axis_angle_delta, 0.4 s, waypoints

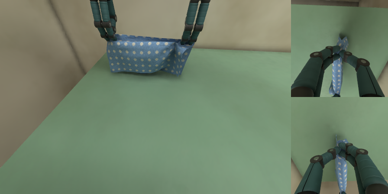R 543 -73 140, 1 -1 -100, -100 1 -1, 0, tips 0 -6 146, 12 5 147, -12 5 147. L 546 163 140, 1 0 -100, 100 -2 1, 0, tips 0 7 146, 12 -6 146, -12 -5 147. Base. Head 7 46. Camera 188 10 242, 69 8 -72, 12 -99 0

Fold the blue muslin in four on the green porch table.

right position: 0.2 0.1 1.4; rotation: 0.10 -0.66 0.74 1.3; thumb: 0.0 1.9 -1.1; index: 0.0 -1.5 -0.8; middle: 0.0 -1.5 -0.8
left position: -0.2 0.0 1.3; rotation: 0.09 -0.75 0.65 1.3; thumb: 0.0 -1.4 -0.7; index: 0.0 0.9 -0.4; middle: 0.0 1.0 -0.5
base: 0.0 0.0 0.0
